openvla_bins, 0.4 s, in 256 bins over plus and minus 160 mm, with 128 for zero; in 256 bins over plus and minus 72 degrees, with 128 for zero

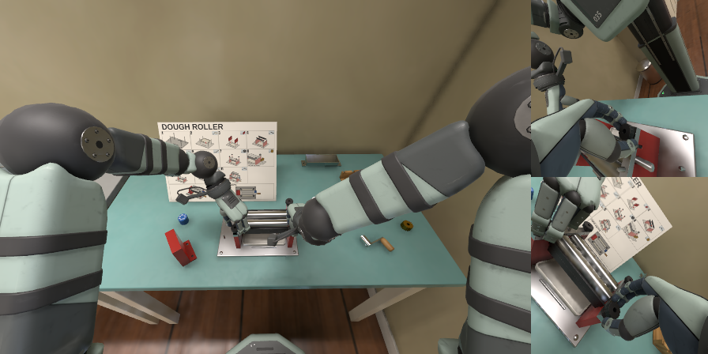R 78 144 559, 0 69 72, -6 -72 69, 26, tips 13 20 104, 20 59 105, 5 59 105, -8 36 47. L -87 144 562, -1 72 69, -81 -42 42, 26, tips 15 -21 104, 19 -59 105, 6 -58 104, -9 -36 47. Base. Camera 1481, 0 -70 -72

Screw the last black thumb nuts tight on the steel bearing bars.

129 128 129 128 82 81 85 128 128 128 128 128 128 128 128 128 128 127 133 128 128 128 129 81 81 84 127 129 128 129 128 128 127 128 129 129 130 133 128 128 128
